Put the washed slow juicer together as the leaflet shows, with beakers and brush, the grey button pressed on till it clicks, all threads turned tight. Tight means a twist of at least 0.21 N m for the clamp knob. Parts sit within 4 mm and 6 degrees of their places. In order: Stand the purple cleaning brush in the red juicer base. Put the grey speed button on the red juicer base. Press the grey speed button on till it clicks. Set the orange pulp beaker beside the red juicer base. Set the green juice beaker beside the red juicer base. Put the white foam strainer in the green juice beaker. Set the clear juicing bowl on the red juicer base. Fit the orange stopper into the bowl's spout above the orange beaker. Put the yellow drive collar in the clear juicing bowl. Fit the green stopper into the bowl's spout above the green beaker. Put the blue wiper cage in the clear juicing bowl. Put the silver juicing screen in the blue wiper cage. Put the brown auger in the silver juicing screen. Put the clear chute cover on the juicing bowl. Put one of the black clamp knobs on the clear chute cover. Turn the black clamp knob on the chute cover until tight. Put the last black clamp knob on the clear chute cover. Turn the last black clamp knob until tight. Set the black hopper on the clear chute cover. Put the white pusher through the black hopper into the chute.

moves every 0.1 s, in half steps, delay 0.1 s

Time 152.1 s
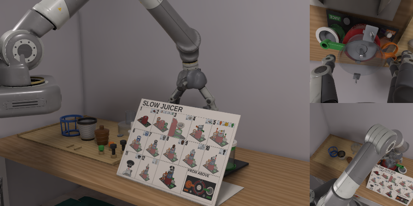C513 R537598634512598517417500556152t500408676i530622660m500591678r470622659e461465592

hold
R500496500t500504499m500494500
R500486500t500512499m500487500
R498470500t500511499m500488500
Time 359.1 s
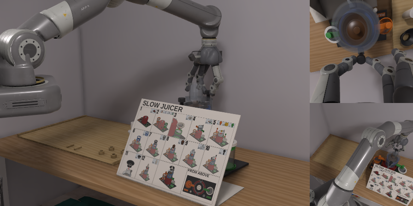C513 R551581649500600500455500590021t500476675i530594677m500520678r470594676e463485614

R498498500500514500500
R498498500
hold
R500498500500498500500t500510497m500485495
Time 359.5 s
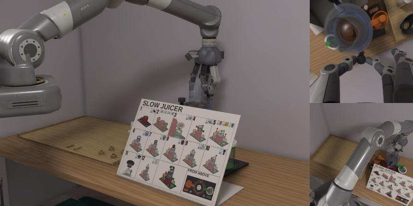C513 R551581649500600501466499594021t500476675i530594677m500520678r470594676e463485614

R500498500500494500500t500503499m500495499
R500498498500488500500t500499500m500501500
R500494498500480500500t500498500m500502500
R500492500498470500500t500497500m500503500
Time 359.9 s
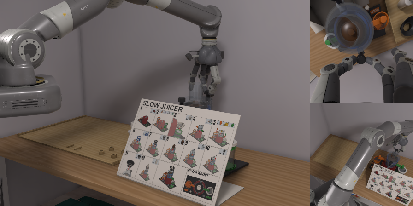C513 R551581649500600501460499592024t500475676i530594677m500522679r470594676e463485613

R498494500500448500500t500497500e501498496
R498498500500428500500t500498500i500504498m500503500r500504498
R500500498500420500500i500511494r500511495
R500500500500418500500i500517491r500520489
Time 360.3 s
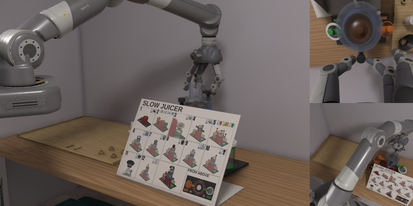C513 R551579649500600500425500566029t500472676i530596676m500525678r470596675e464484611

R500500498500416500500t500499500i500519488r500517490
R500500500500422500500i500517488r500515490
R500500500500454500500i500513490r500511492
R500500502500486500500i500509493r500509493
